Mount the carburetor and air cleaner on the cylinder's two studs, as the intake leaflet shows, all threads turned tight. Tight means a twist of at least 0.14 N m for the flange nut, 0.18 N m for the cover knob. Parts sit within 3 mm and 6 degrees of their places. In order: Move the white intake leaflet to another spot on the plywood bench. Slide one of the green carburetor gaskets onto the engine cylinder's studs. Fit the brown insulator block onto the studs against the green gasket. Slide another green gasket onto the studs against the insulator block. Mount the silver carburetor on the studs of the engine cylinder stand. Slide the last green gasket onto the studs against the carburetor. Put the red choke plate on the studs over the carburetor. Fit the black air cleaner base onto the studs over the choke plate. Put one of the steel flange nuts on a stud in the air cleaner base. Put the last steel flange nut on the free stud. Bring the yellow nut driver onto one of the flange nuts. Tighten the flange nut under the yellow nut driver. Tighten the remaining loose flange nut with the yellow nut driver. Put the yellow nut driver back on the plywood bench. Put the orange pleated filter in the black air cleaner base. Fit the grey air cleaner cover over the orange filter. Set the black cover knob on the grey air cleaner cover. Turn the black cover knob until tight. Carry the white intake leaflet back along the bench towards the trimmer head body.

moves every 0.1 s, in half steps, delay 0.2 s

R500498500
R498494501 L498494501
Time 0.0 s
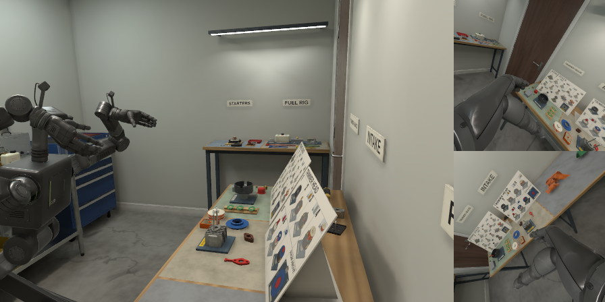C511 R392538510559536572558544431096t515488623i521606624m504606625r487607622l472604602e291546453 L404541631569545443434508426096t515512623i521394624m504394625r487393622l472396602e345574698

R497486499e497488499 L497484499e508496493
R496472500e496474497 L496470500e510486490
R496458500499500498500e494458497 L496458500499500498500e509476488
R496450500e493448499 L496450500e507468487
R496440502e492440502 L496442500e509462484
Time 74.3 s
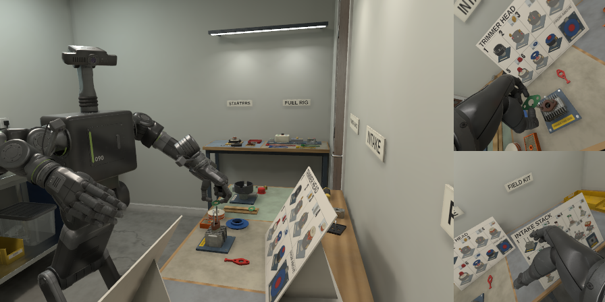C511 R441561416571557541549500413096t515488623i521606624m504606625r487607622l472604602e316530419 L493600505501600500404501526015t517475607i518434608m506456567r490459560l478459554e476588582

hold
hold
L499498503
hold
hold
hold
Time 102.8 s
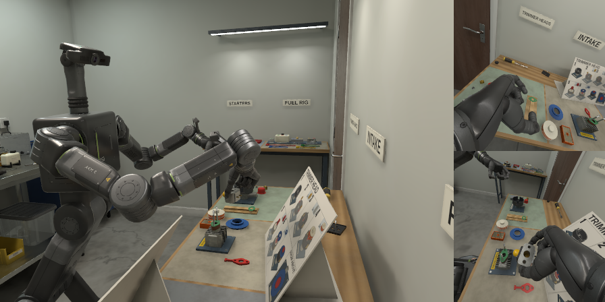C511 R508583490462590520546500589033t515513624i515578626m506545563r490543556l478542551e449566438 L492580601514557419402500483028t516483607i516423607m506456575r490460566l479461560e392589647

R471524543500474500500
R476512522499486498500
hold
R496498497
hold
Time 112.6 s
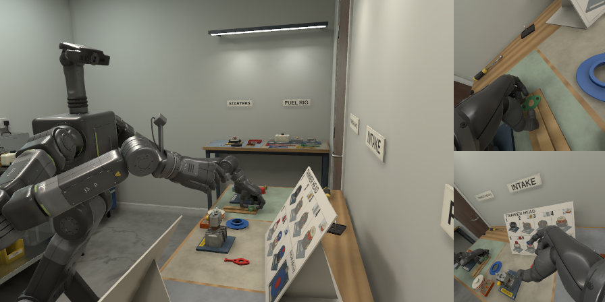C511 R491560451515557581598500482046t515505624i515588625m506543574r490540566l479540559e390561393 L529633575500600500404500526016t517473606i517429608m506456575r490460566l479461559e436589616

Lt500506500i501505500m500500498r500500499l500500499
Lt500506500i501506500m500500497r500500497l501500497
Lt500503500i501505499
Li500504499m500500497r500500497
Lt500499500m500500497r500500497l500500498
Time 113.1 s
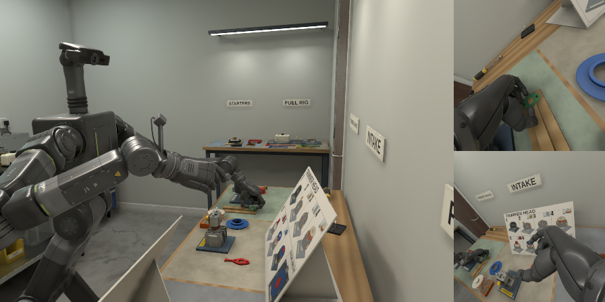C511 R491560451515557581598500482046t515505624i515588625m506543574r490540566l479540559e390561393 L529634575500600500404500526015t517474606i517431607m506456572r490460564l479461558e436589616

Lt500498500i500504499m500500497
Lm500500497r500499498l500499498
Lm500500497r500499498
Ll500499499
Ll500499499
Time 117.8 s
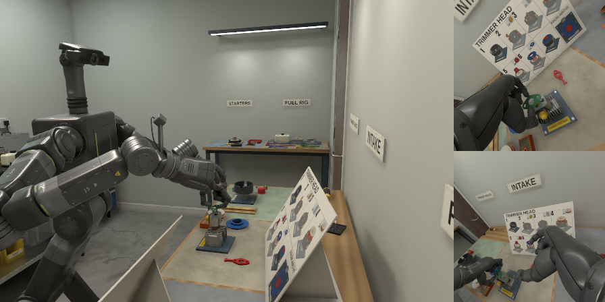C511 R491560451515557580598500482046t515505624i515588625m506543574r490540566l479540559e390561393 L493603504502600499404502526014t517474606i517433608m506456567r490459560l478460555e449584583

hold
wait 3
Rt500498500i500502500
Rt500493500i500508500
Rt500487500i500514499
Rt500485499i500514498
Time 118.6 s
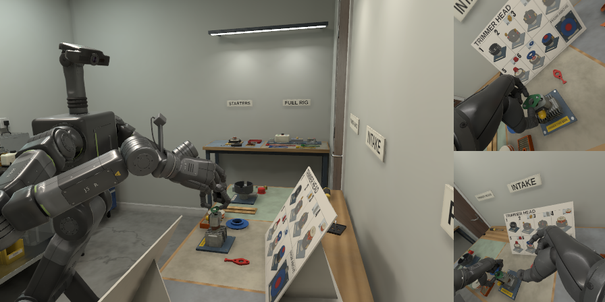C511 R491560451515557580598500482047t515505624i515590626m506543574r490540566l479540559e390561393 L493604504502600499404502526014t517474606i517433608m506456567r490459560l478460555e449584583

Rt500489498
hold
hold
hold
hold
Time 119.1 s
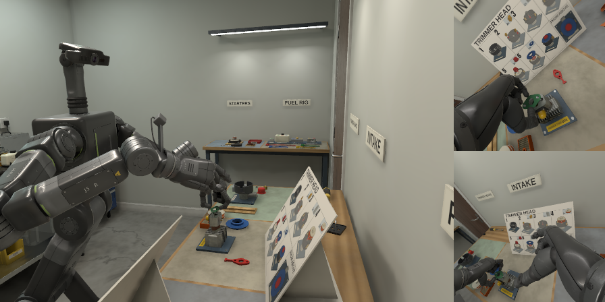C511 R491560451515557580598500482072t515488623i515605624m506543574r490540566l479540559e390561393 L493604504502600499404502526014t517474606i517433608m506456567r490459560l478460555e449584583

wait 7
R508506507492486502500t500511502i500489502 L499502503
R519516514483474502500t500516502i500483499 L499508503
R528520521478466501500t500516498i500484496 L499520503
R529524523477464499500t500511494i500488489 L499526503t500499500
R526524522477464499500t500510487i501489484 L496520502i500501500
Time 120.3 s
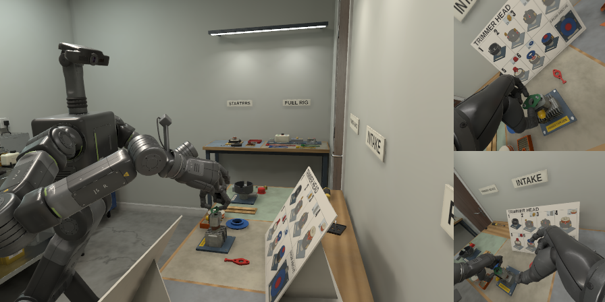C511 R494563453504564577600500495049t515502624i515588623m506543574r490540566l479540559e399565396 L493605504502600499404502527014t517474606i517433608m506456567r490459560l478460555e448585583

R523526521478464498500t501510485i501491488 L496506502t500501500i500499500
R523526521477466496500t500505490i501497493 L498484501i500498500
R523528521478466494500t501506493i501498498 L497468504t500503500i500497500
R523530521478466494500t500503498 L499450510t499506500i499493500m500500503r500500502l500500502
R521532522478464494500t500502498i500499500 L497444524497500499500t499508500i499492499m500500505e515476515
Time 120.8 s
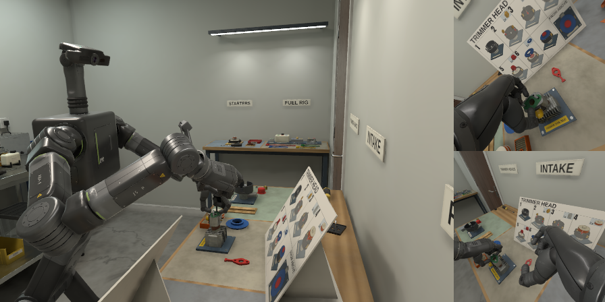C511 R499570457485577562597500524031t516515608i516577607m506543574r490540566l479540559e415569404 L493606504502600499404502526016t517475607i517432608m506456567r490459560l478460555e448585583

R521534522477464492500t500501500i500498500 L500444557490498503500t499506500m500500505l500500503e509482550
R521536522478464489500i499500500 L498452592484496504500t500503500m500500504r500500502e497490591
R522540524480466488500 L499464615474494507500r500500502e477506615
R522542524482466487500i500501500 L497472620468494508500r500500502l501500501
R521546522481466486500t500500499 L497480616462492510500r500500502l501500501
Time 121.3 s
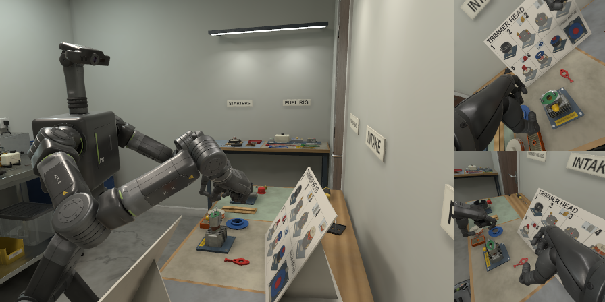C511 R505579461475587542586500551027t516518607i516576607m506543574r490540566l479540559e427569412 L493595518500599490403502524028t516483607i516424607m506456574r490459563l478460558e448582597

R520548519482466485500 L497482607459492509500
R520550519482464485500 L497484598459492509500
R520552519484464484500 L498484592459492509500r500501501l500501501
R520556521484466484500 L499486590461492508500
R520560521485466481500 L499488590460490506500
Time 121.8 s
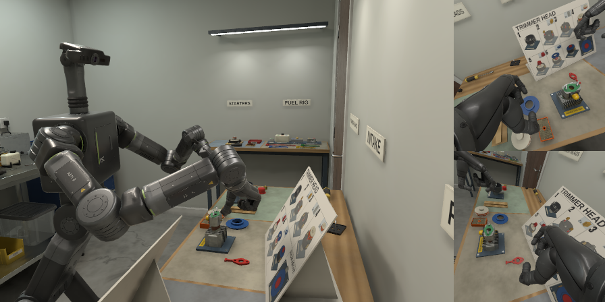C511 R510592465477595522568500573027t516518606i516576607m506543574r490540566l479540559e435570420 L493590541494591459402502517028t516483607i516424607m506456574r490459565l479460559e433588622

R519562522487464480500 L497488591460490506500
R518562520488464479500 L497488591460488506500
R517568518489466481500 L496488593460488506500
R517574518491466480500 L497486598461486503500
R512582518491468480500 L495484608464484501500
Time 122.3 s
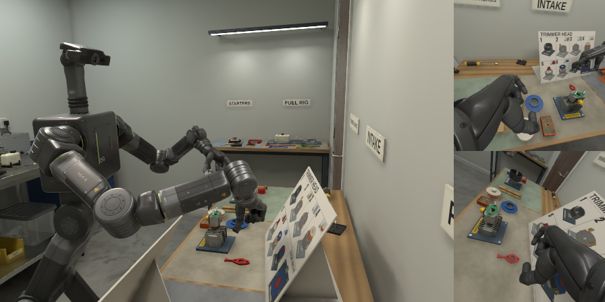C511 R516607469488599506544500590027t516518606i516576607m506543574r490540566l479540559e440573428 L493587561495572431400501508028t516483607i516424607m506456574r490460566l478461560e414591637

R507584517494470481500 L496482617469482501500
R498576513495478487500 L496480621478480501500
R490560508498488492500 L495478619488478500500
R490536503 L495478615498478501500
L494480601505480502500
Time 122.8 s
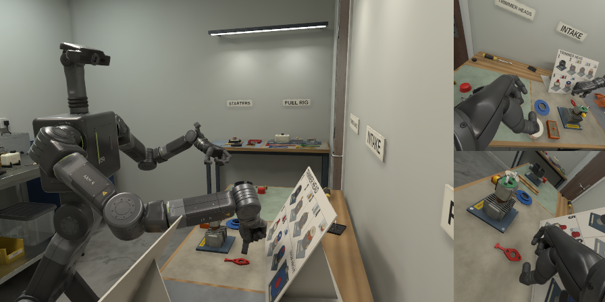C511 R518626472499600500525500597027t516518606i516576607m506543574r490540566l479540559e440579434 L493582588506555417400501493028t516483607i516424607m506456574r490460566l478461560e396588647

L494486565505488502500
R499498498 L497492527
hold
hold
hold
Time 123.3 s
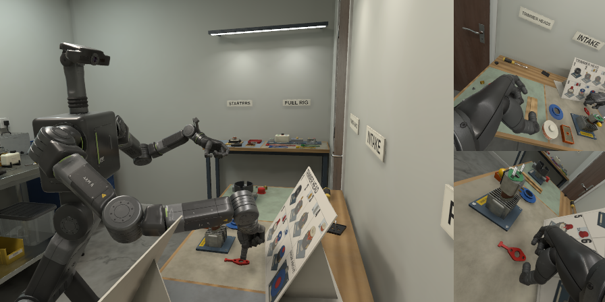C511 R517628472500600500525500597027t516518606i516576607m506543574r490540566l479540559e439580434 L492580602513557419401500484028t516483607i516424607m506456574r490460566l478461560e391584651

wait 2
R498498496 L498498496
R500500496
hold
R499498498
hold
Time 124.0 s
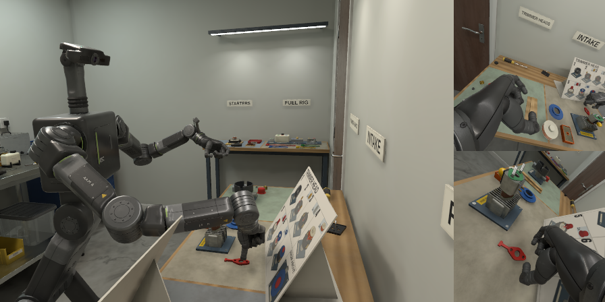C511 R517628472500600500525500597027t516518606i516576607m506543574r490540566l479540559e440580434 L493580602513557419401500484028t516483607i516424607m506456574r490460566l478461560e391584651

hold
R488512500
R480528502
R476538502502498499500
R482534501
R488526500
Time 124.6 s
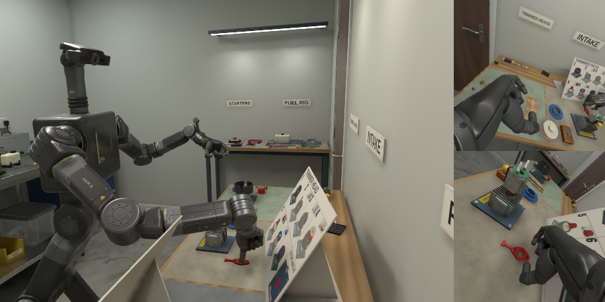C511 R515633472500600500524500597027t516518606i516576607m506543574r490540566l479540559e437582433 L493580602513557419401500484028t516483607i516424607m506456574r490460566l478461560e391584651

R493518499
R496508500
hold
hold
R499500498
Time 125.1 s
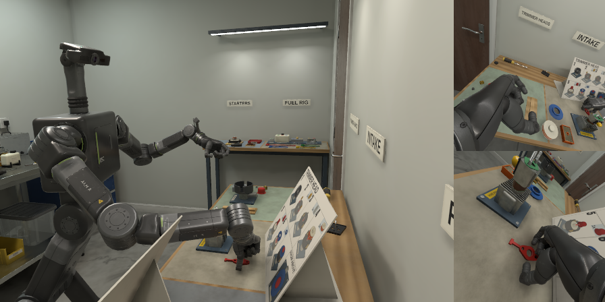C511 R514636473500600501524499597027t516518606i516576607m506543574r490540566l479540559e436584433 L493580602513557419401500484028t516483607i516424607m506456574r490460566l478461560e391584651

R499502498t500502500i500498500
Rt501508500i501492500
Rt501511500i501489501
Rt501510500i501489501
Ri500496500
Rt500495499i500499499m500500499
Rt500496498i501498498m500500497r500500497l500500498 L498498496
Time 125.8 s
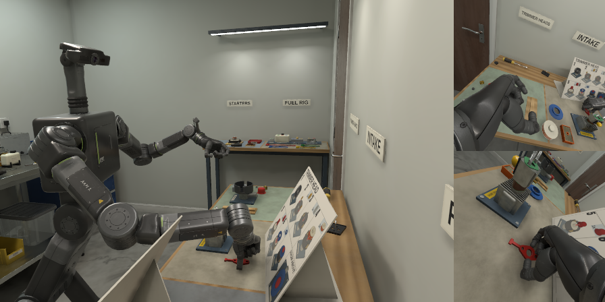C511 R514636473500600501524499597015t517525607i517568608m506543574r490540566l479540559e436584433 L492580602513557419401500484028t516483607i516424607m506456574r490460566l478461560e391584651

Rt500497499
Rt500503500i500497500m500500497r500500497l500500497
Rm500500497r500500497
Rm500500497r500500497l501501498
Ri500497500m500500497l501501498
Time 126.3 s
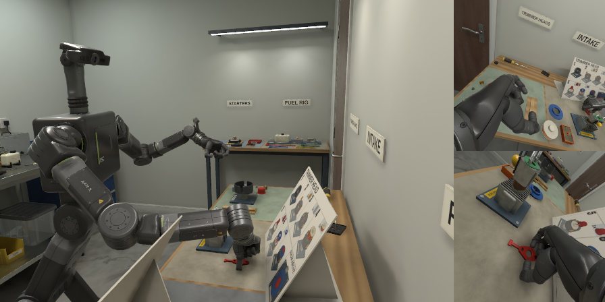C511 R514636473500600500524500597016t517524606i517566607m506544570r490540562l478540557e436584433 L492580602513557419401500484028t516483607i516424607m506456574r490460566l478461560e391584651

R497496499m500500497r500501498l500501498
R497488499m500501498l500500498e499492489
R495472498
R492452498499496498500t500500499i500497499r500501500
R479432500499488498500m500500501l500500501
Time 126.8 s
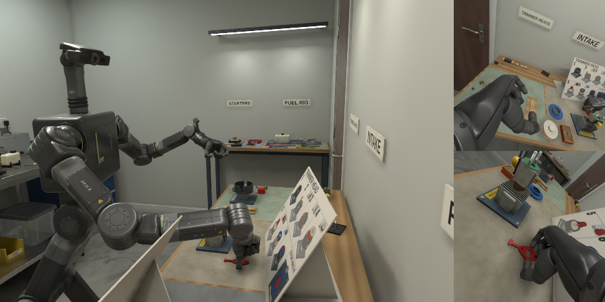C511 R513636473500600500524500597016t517524607i517567608m506544566r490541560l479541554e436583432 L493580602513557419401500484028t516483607i516424607m506456574r490460566l478461560e391584651

R462418501500478500500
R444410501501468502500
R435408502501464502500
R430406502500460500500
R430404502500460500500
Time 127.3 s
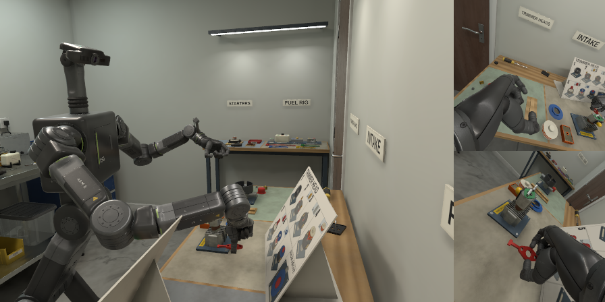C511 R506619473500600500509500600017t517524606i517566608m506544567r490542560l478540555e434579425 L492580602513557419401500484028t516483607i516424607m506456574r490460566l478461560e391584651

R430404502501460502500
R430404502501460502500t500503500i500496499
R430404502501460502500e506462481
R430404502501458502500l501500499e506444474
R432406501499460503500i501496498m500500499e506430469
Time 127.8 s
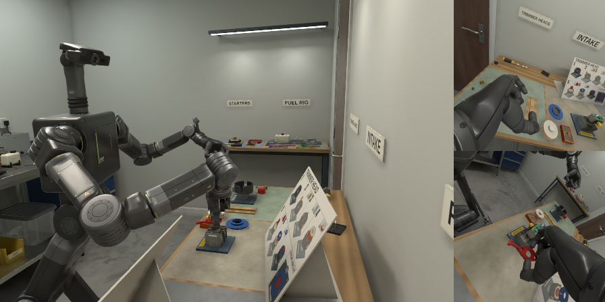C511 R488595474501600500474500597016t517524607i517566608m506544567r490542560l478540555e433572420 L492580602513557419401500484028t516483607i516424607m506456574r490460566l478461560e391584651

R435410502501462502500r500500499e504426470
R446430502501470502500e501442477
R470460500
hold
Rt500501498i500497499
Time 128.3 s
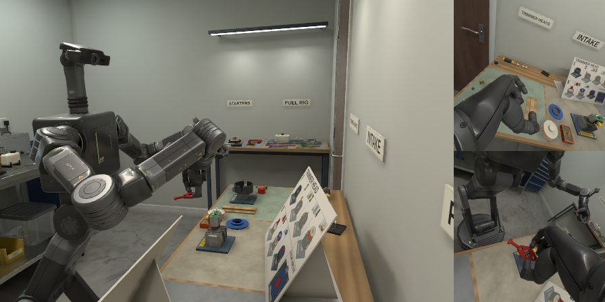C511 R475577474501600500450500587016t517525608i518566608m506544566r490542559l479540554e434558414 L492580602513557419401500484028t516483607i516424607m506456574r490460566l478461560e391584651

Rm500500501r500500501l500500501
hold
R497498499
Re497492495
Re496474489
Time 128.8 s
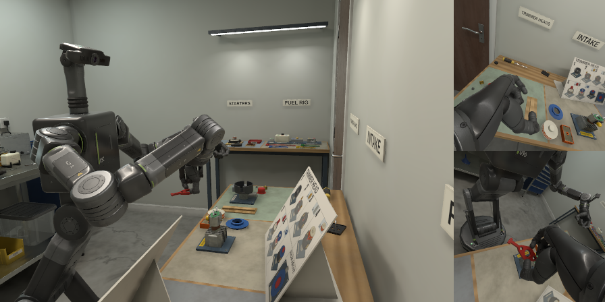C511 R476577474500600500450500587016t517524607i517566608m506544567r490542560l479540554e434558414 L492580602513557419401500484028t516483607i516424607m506456574r490460566l478461560e391584651

Re492458482
Re492452482
Re494454485
Re492456486
Re494460489
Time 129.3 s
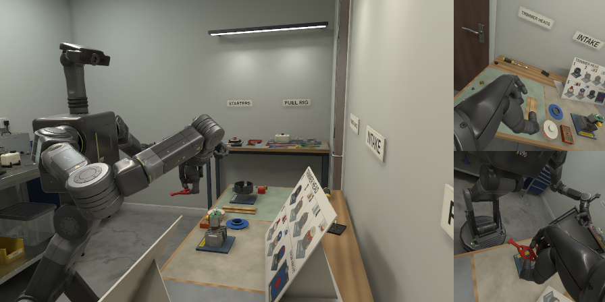C511 R475577474500600500450500587016t517524607i517566608m506544567r490542560l479540554e433550411 L492580602513557419401500484028t516483607i516424607m506456574r490460566l478461560e391584651

hold
hold
hold
B500500501
B502499509
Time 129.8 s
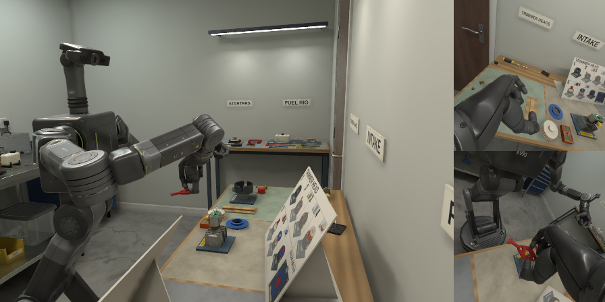C511 R475577474500600500450500587016t517524607i517566608m506544567r490542560l479540554e432545409 L492580602513557419401500484028t516483607i516424607m506456574r490460566l478461560e391584651

B504497522
B507494538
B510492551
B513491562
B514490571
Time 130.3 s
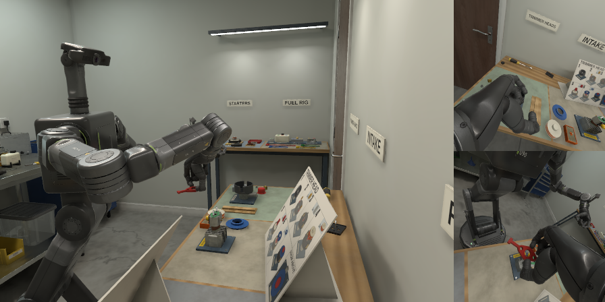C511 R484577484500600500440500580016t517524607i517566608m506544567r490542560l479540554e445545413 L486580612523557421404500472028t516483607i516424607m506456574r490460566l478461560e382584649

B515489576
B515489578
B515489577
B514490572
B513491562
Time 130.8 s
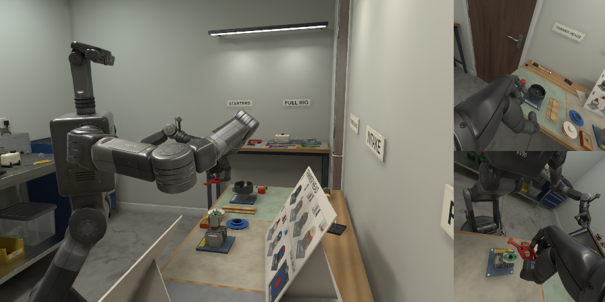C511 R500577509500600500421500561016t517524607i517566608m506544567r490542560l479540554e481545430 L467580633543557430415500448028t516483607i516424607m506456574r490460566l478461560e357584641

B511492552
B507494538
B504497524
hold
hold
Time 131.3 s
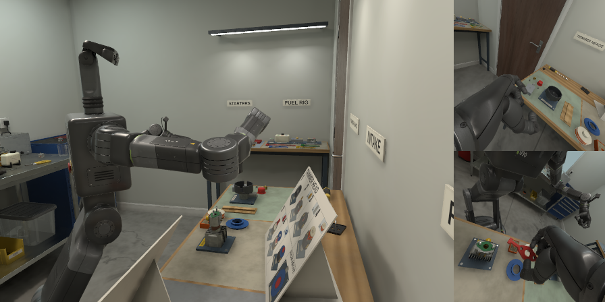C511 R505577524499600500413499549016t517524607i517566608m506544567r490542560l479540554e501545446 L456580642552557437423500436028t516483607i516424607m506456574r490460566l478461560e343584633

hold
hold
hold
R486534487500486500500
R470570478500474500500
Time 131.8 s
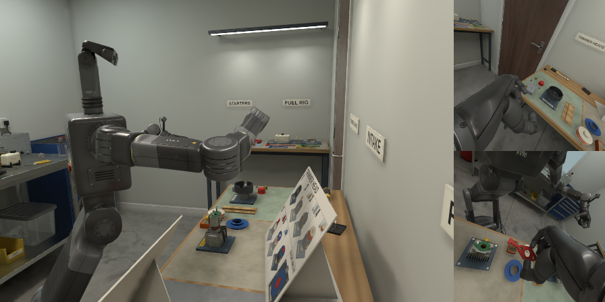C511 R505577524500600500413500549016t517524607i517566608m506544567r490542560l479540554e501545446 L455580642552557437423500436028t516483607i516424607m506456574r490460566l478461560e343584633

R458596469500466500500
R459588468500468500500
R465568462500474500500
R474544462500484500500
R485520472
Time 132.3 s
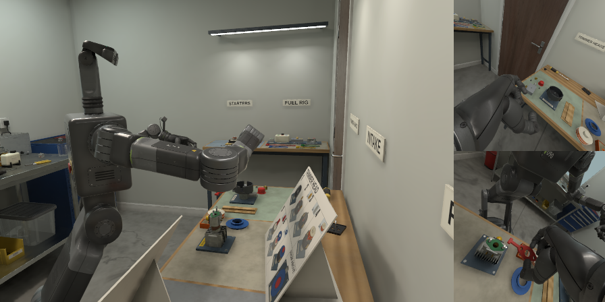C511 R497595518500600500404500529016t517524607i517566608m506544567r490542560l479540554e499553442 L455580642552557437423500436028t516483607i516424607m506456574r490460566l478461560e343584633

R494506485500498500500
hold
R500498500
hold
hold
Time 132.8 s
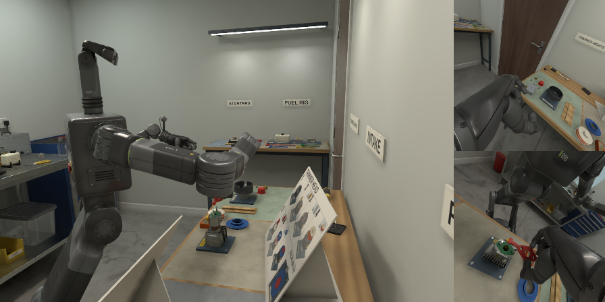C511 R495598514500600500403500525016t517524607i517566608m506544567r490542560l479540554e497553439 L455580642552557437423500436028t516483607i516424607m506456574r490460566l478461560e343584633

hold
R500500500
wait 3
R492502477496494497500e496492489
R486506458493490495500e490488474
R480508447492488493500
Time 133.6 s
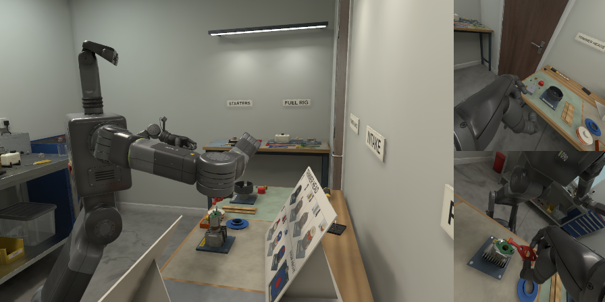C511 R495598514500600500403500525016t517524607i517566608m506544567r490542560l479540554e497553439 L455580642552557437423500436028t516483607i516424607m506456574r490460566l478461560e343584633

R482510455494490494500
R488512470496492497500
R495512482497494499500
R498508492
hold
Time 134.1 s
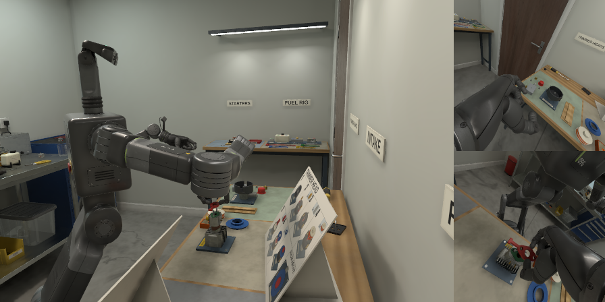C511 R492601505504600495401505516016t517524607i517566608m506544567r490542560l479540554e495552434 L455580642552557437423500436028t516483607i516424607m506456574r490460566l478461560e343584633

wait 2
R500500500500502500500
R502500499498502501500
R502504499
R499504498
R499506498
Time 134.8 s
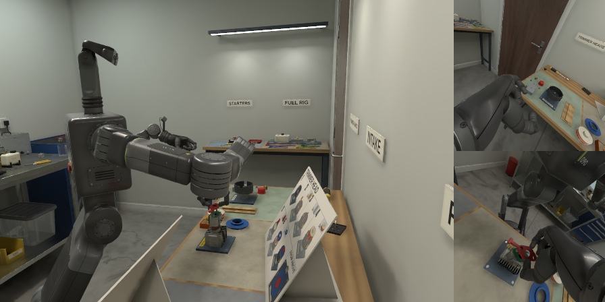C511 R492602504504600494402505517016t517524607i517566608m506544567r490542560l479540554e495552434 L455580642552557437423500436028t516483607i516424607m506456574r490460566l478461560e343584633

R499506498
hold
hold
hold
R500504500
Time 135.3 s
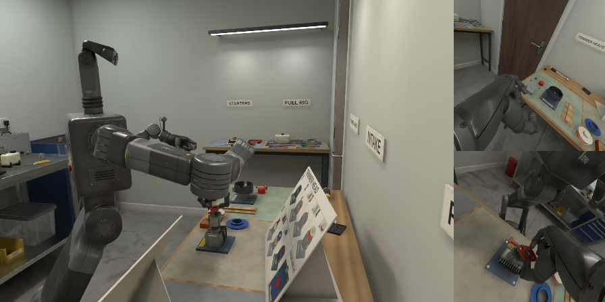C511 R492603504504600494402505517016t517524606i517566608m506544567r490542560l479540554e495553434 L455580642552557437423500436028t516483607i516424607m506456574r490460566l478461560e343584633

R500508500
R499518498
R499524498t499501500m500500501
Rt500501500i500499500m500500501
R496514497500500500500t500499500i500501500m500500499
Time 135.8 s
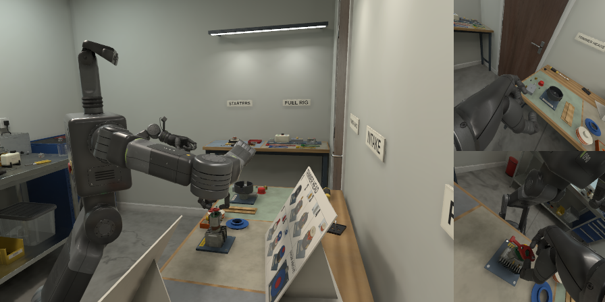C511 R492605504504600494402505517016t517524606i517566607m506544567r490542560l479540554e494554434 L455580642552557437423500436028t516483607i516424607m506456574r490460566l478461560e343584633

Ri500502501m500500499
Rt500497501i500502500
Rt500497500i499503500
Rt500494501i499507500m500500501r500500501l500500501
Rt499492502i499509500m500499504r500499503l500500502
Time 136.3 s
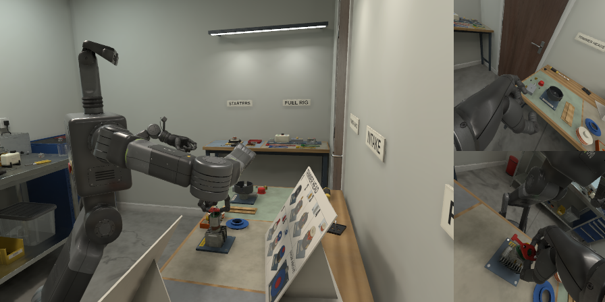C511 R492608504504600494402505517019t517522606i517568608m506544567r490542560l479540554e494554434 L455580642552557437423500436028t516483607i516424607m506456574r490460566l478461560e343584633

Rt499495501m500499505r500498503
Rt500499500m500500505r500498503l500500502
Rt500501499r500500502l500500502
Rm500500502r500500502
R500496500r500501502l501499502
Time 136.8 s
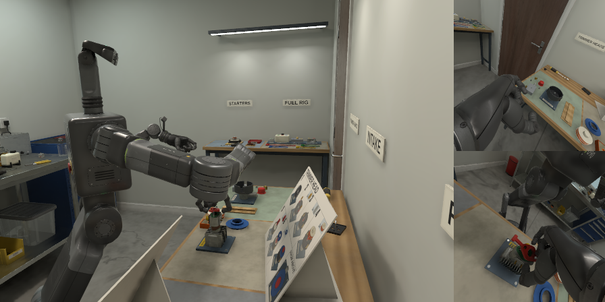C511 R492608504504600494402505517030t516516607i516577608m506544572r491540564l478540557e494554434 L455580642552557437423500436028t516483607i516424607m506456574r490460566l478461560e343584633

R500484500m500500501
R500468500500502500500l500499501
R504450500498506501500
R507440501496514502500
R514440504494526501500
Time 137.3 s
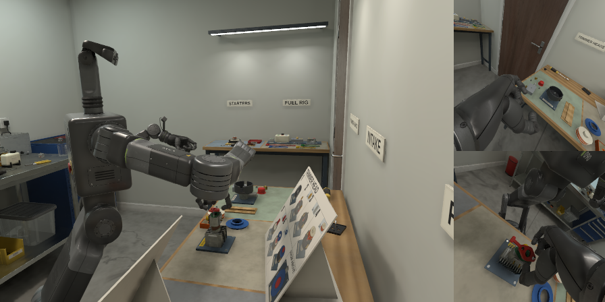C511 R492603504504600494402505519030t516516607i516577608m506544574r491541566l479539559e494553434 L455580642552557437423500436028t516483607i516424607m506456574r490460566l478461560e343584633

R520446507492536502500
R523456508490542503500e503480501
R524460507491542505500e502482499
R523464508491542505500e501482497
R524466507492542507500e499484494
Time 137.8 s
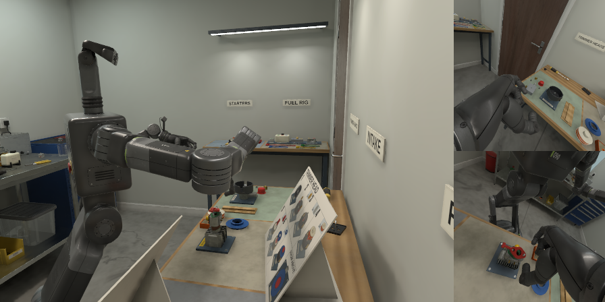C511 R497591506499599487410505544030t516516607i516577608m506544574r491541566l478539559e495548433 L455580642552557437423500436028t516483607i516424607m506456574r490460566l478461560e343584633

R524466507492542507500e499484494
R523468505492542507500e499492498
R523468505492542507500e498494496
R523468505493542508500e498492496
R523470505493544508500e498486492
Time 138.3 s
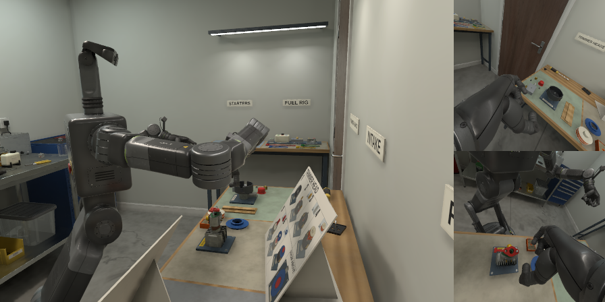C511 R502583507488598483430504572030t516516607i516577608m506544574r491541566l478539559e495546433 L455580642553557437423500436028t516483607i516424607m506456574r490460566l478461560e343584633

R523468505496542509500
R523468505496542509500
R523466505496542509500
R525470504496542509500
R525470504498542508500
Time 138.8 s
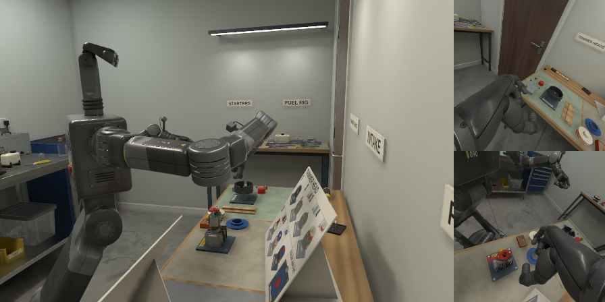C511 R508575509473595485462504593030t516516607i516577608m506544574r491541566l478539559e494543431 L455580642552557437423500436028t516483607i516424607m506456574r490460566l478461560e343585634

R525468504499542510500
R523468504499542510500
R523468504500544512500
R523470504500542509500
R523470504501542511500
